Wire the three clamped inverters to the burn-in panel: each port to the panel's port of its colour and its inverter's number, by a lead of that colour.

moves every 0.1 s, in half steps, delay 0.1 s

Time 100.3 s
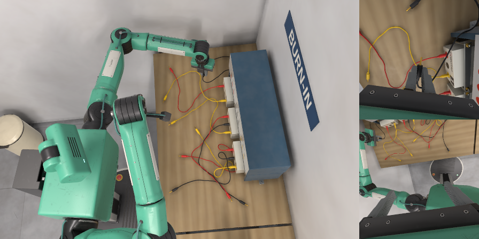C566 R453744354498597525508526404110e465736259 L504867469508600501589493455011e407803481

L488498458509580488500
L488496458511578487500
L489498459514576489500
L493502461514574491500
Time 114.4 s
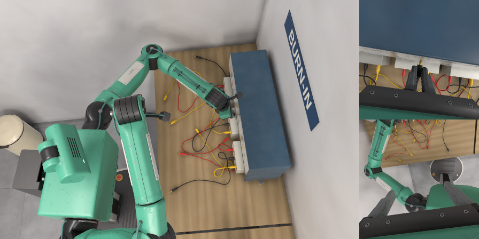C566 R452744354498597525508526404110e465736260 L539864411541591503508500400011e444818465

L523498501501500496500
L513498501
L500498500
L496498499
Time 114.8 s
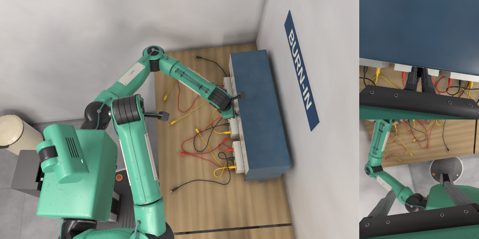C566 R452744354498597525508526404110e465736260 L540864411540591503508500400011e445818465

L496496499
hold
L497496497
hold
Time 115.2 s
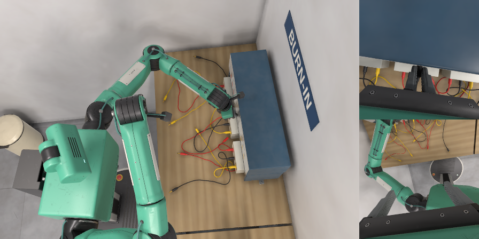C566 R453744354498597525508526404110e465736260 L540864411542591503508500400011e444818465

L497496497500500500517
hold
hold
hold
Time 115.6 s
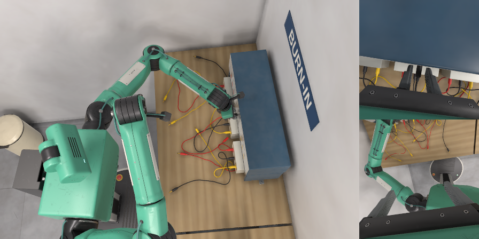C566 R453744354498597525508526404110e465736260 L540864411541591503508500400028e444818465

L496494499
L494488499e500490502
L485476495498494502495
L467464491494486510500
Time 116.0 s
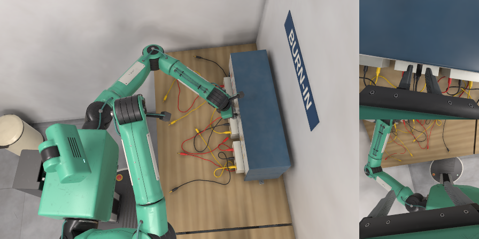C566 R453744354498597525508526404110e465735260 L540863411541591503508500400027e444816466

L454460478488474519494
L443464456484460530500
L441478431484452537500
L445492412488450538500
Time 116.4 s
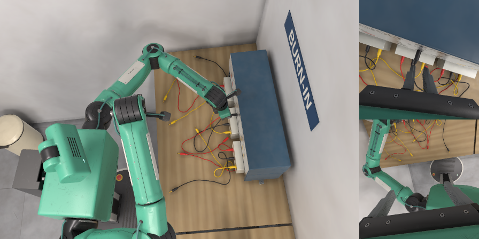C566 R452744354498597525508526404110e465736260 L529855404525597502532494405017e449815463

L451512411492454535500e559516452
L459534421494464528500e547518456
L467560438496476519500e527534467
L475584454498488509500e511542477
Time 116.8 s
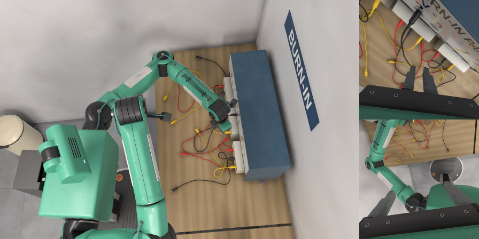C566 R453744353498597526508526404110e465736260 L520860387502600500560499420017e458820454

L480600468500496502500
L483604471
L486594476
L492580483
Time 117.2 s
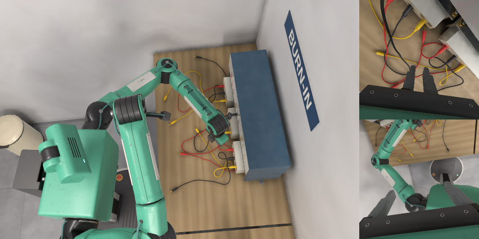C566 R453744354498597525508526404110e465735260 L516882380500600501563501422017e458829451

L495558489
L495536495
L498518498
hold
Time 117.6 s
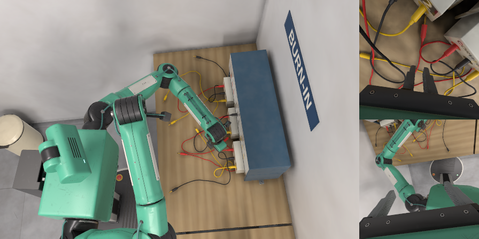C566 R453744354498597525508526404110e465735260 L516894378500600500563500422017e457834449

hold
hold
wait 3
L497496497
hold
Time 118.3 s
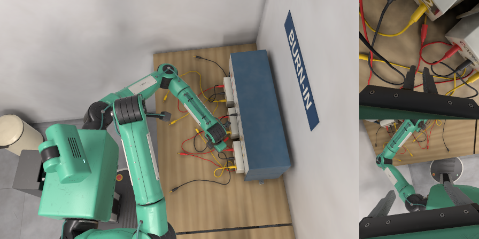C566 R453744354498597525508526404110e465735260 L516894378500600500563500422017e457834449

hold
hold
L498508500
L498522500
L498534498e501508496
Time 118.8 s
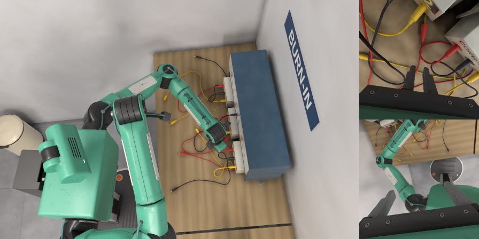C566 R453744354498597525508526404110e465735260 L516896378500600500563500422017e457835449

L498536498
L500526498
L500514498
L498506498
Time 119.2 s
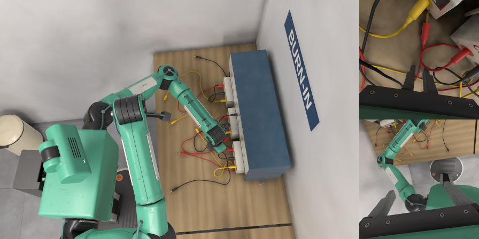C566 R453744354498597525508526404110e465736260 L516902378500600500563500422017e457836448

hold
L496500499498500500483
hold
hold
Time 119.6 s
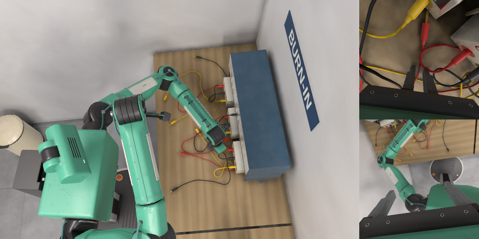C566 R452744354498597526508526404110e465736260 L516903378500600500563500422003e457836449

hold
L497498495
L491492490
L482482486
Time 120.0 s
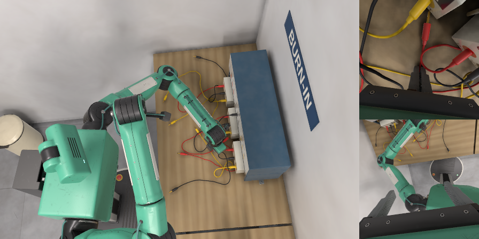C566 R453744354498597525508526404110e465736260 L516903378500600500563500422002e457836449

L475474481
L472470478
L472470478
L470474476
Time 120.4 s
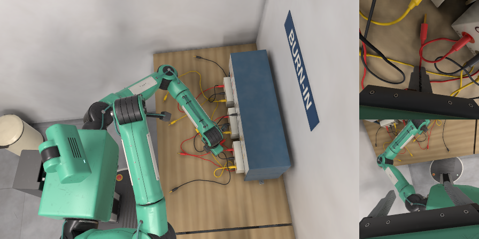C566 R452744354498597525508526404110e465736260 L511897374500600499563500422002e457835449

L467480471
L460488468
L455494465
L455498463
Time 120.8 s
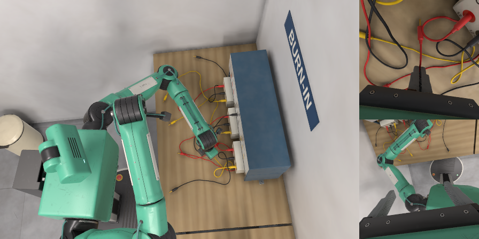C566 R453744354498597525508526404110e465736260 L503894368500600500563500422002e457837448

L455498463
L455498463
L454498461e511508483
L452498462
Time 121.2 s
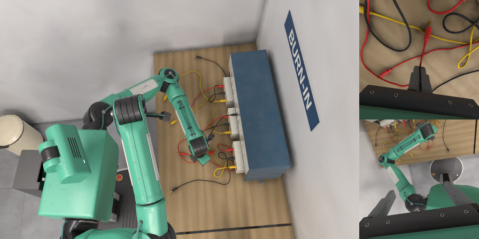C566 R453744354498597525508526404110e465736260 L493894359500600499563499422002e459839445

L455498463
L455500465
L458504467
L462512470
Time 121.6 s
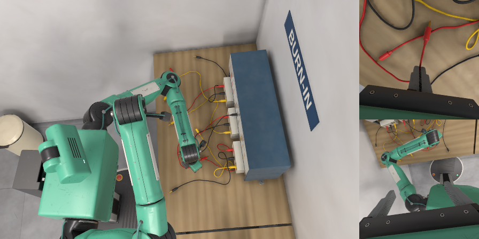C566 R453744354498597525508526404110e465736260 L484894353500600499563499422002e460843441

L467518473
L470524476
L472524476
L475522479
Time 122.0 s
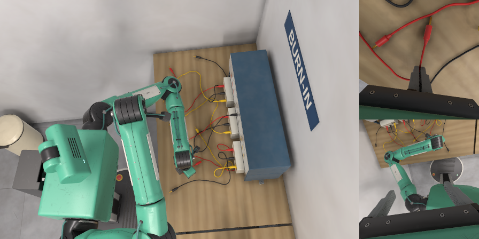C566 R453744354498597525508526404110e465736260 L478899347500600499563500422002e460847437

L480516484
L487508489500498500530
L495502495
L498500498
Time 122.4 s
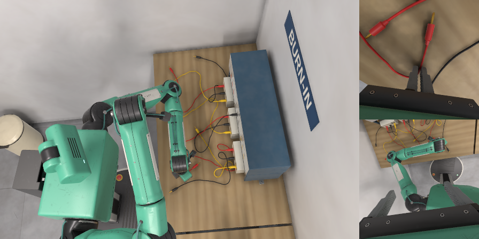C566 R453744354498597525508526404110e465736260 L474902344500600499563500423028e460850435

hold
L498492498
L498482498
L498468498e512482499
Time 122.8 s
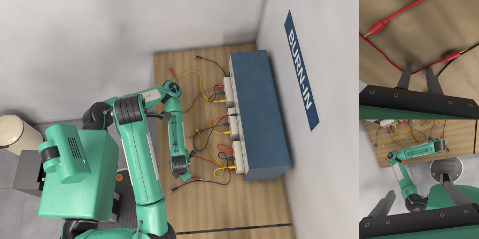C566 R453744354498597525508526404110e465736260 L474901344500600499563500423032e460849435

L500452498
L498450498
L498460498
L498476498
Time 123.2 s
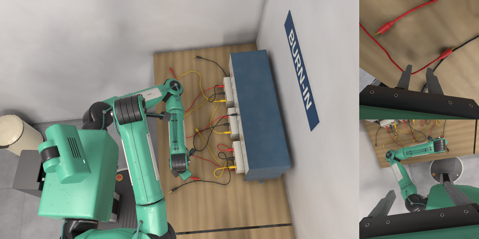C566 R453744354498597526508526404110e465736260 L474892344500600499563499423032e463845435

hold
L498496498
hold
hold
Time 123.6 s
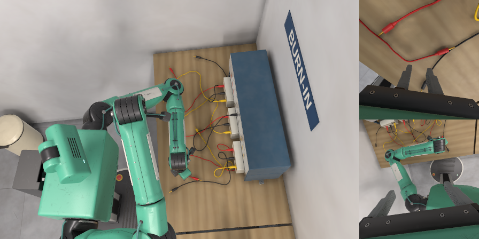C566 R453744354498597525508526404110e465736260 L474890344500600499563500423032e463845435

L505496497499512496500
L513494495498526490496
L523492493498544480500
L531492491498558472493
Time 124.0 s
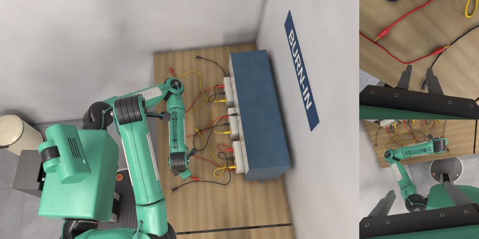C566 R453744354498597525508526404110e465735260 L478890343507600497547494412028e464843436

L536494488501568467500e510472510
L540498487504570464500e510470510
L539504489508568463500e506476509
L535508490510564465497e502480510
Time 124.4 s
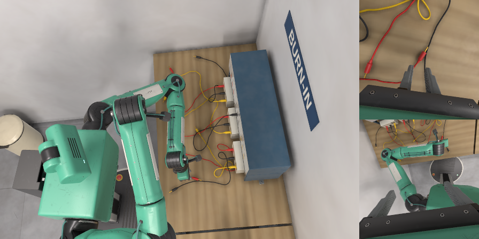C566 R453744354498597525508526404110e465736260 L486890341530595491496492400025e466837438

L527508492510550473500
L517504494508532482500
L505500495504516491500
L499498496
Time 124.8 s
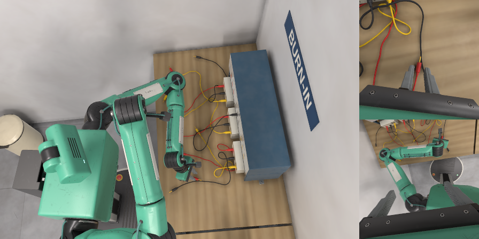C566 R453744354498597525508526404110e465736260 L491891340540591487469500405022e466835439

hold
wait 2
L498500498
hold
L498500498
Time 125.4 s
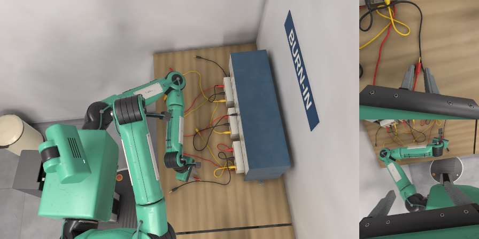C566 R453744354498597525508526404110e465736260 L490891340540591487469500405022e466835439

hold
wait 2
L491502504500500500509
L484508510
L478520513
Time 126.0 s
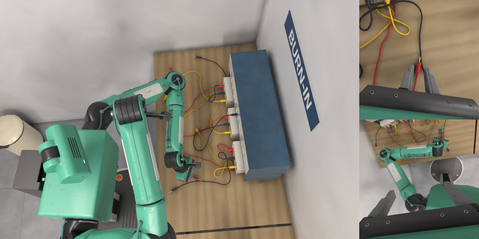C566 R453744354498597526508526404110e465736260 L489892341540591487469500405031e464836440

L481530515
L488536509
L494536501
L498526498
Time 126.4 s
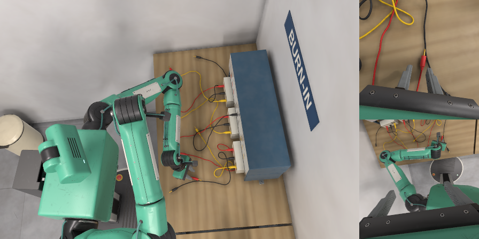C566 R452744354498597525508526404110e465736260 L486899344540591486469500405031e461839442

L499512496
L500504490
L500500482e514500482
L501498477
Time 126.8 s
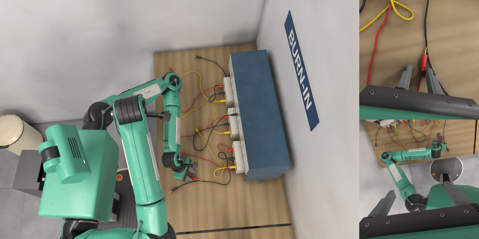C566 R452744354498597525508526404110e465736260 L487902343540591487469500405032e462840440

L505498476
L512498483
L518498490
L518498500
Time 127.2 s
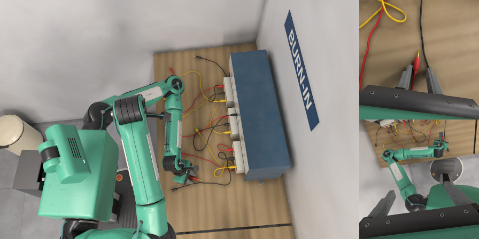C566 R453744354498597526508526404110e465736260 L489902339540591487469500405031e464841437

L512498509
hold
L500498502
hold
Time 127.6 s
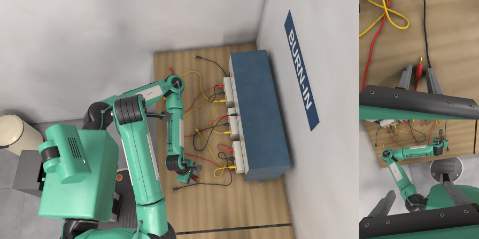C566 R453744354498597525508526404110e465736260 L491902340540591487469500405031e464840438

hold
hold
L498498498500498500469
hold
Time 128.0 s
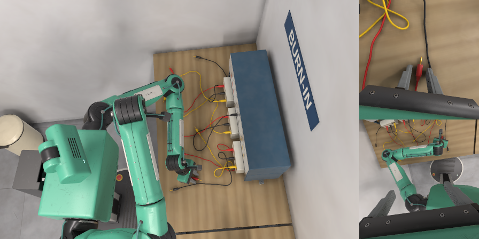C566 R453744354498597526508526404110e465736260 L491902340540591487469500405030e464840438

hold
hold
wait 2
L500492498
L500480500
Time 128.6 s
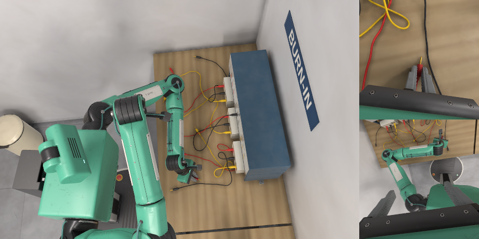C566 R453744354498597525508526404110e465736260 L491901340540591487469500405011e464840438

L500460510
L503442522502496500500
L509424539502492500500e498450535
L512416555500492500500e486440548
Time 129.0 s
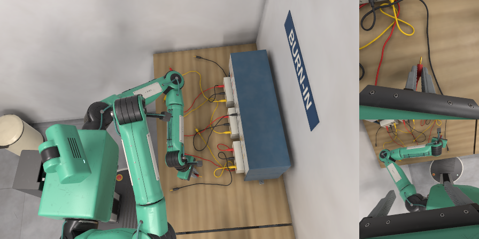C566 R453744354498597526508526404110e465736260 L493890345540591488472500404011e464833443

L518420570500490500500e471440560
L519434582500490500500e453446566
L523452593500490500500e438450571
L525466603500490500500e427458568
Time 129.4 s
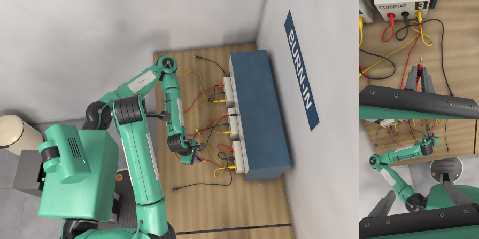C566 R453744354498597526508526404110e465736260 L497875363541591491479500402011e454821457

L527474609502490500500e421458567
L527476609502490498500e419460559
L527478611502490498500e419462551
L527478611500490500500
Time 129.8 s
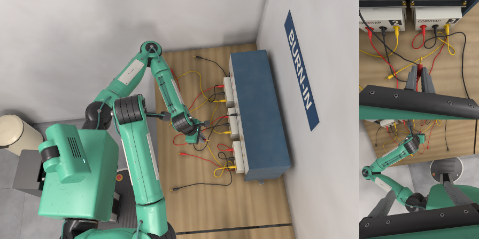C566 R453744354498597525508526404110e465736260 L503870387542591494486500401011e436812471

L527478609500488500500
L527476609502488500500
L527476611502490500500
L527476611500490500500
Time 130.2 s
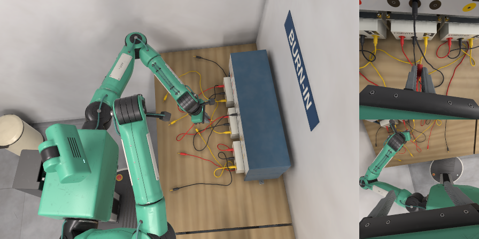C566 R453744354498597526508526404110e465736260 L509866411542591498494500400011e421806477

L527478609500490500500
L527476609502490498500
L527478609502490498500
L528480606502490500500
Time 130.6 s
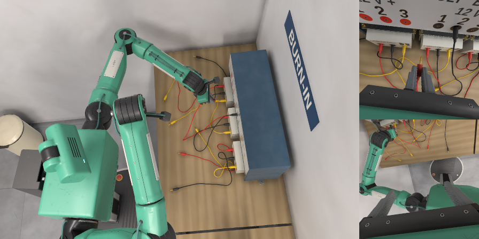C566 R453744354498597526508526404110e465736260 L515861436542591501502500400011e411803480

L531490589502490500500
L536504568500492500500
L540516540
L539520518502496500500e537504494
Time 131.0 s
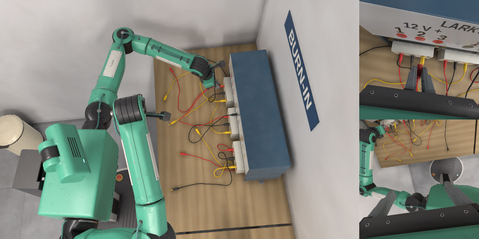C566 R453744354498597525508526404110e465736259 L523862452542591502507500400011e413803480

L528514504e529502493
L516502500
L503500497
L500498498
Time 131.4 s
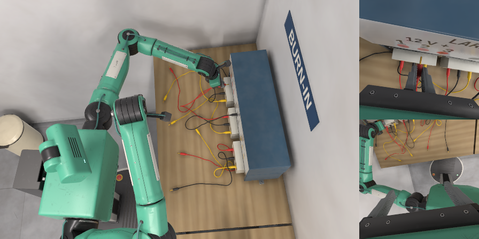C566 R453744354498597525508526404110e465736260 L528865453542591504508501400011e417804479

hold
hold
hold
hold
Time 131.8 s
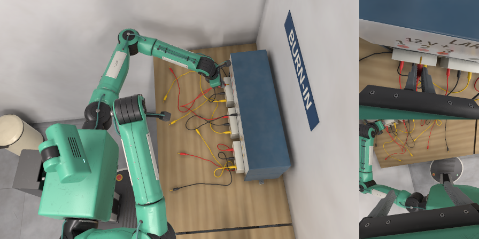C566 R453744354498597525508526404110e465736260 L528865453542591504508501400011e417804479

L497496497
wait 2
L508496498
L516494498
L516496498
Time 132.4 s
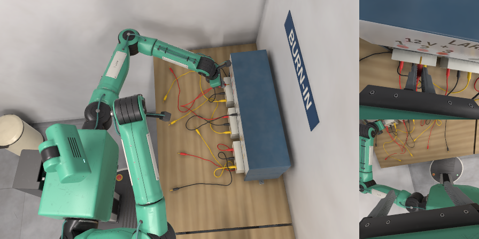C566 R452744354498597525508526404110e465736260 L529864452542591504508501400011e419804478

L516496498
L518496498
L520496499
L529496500
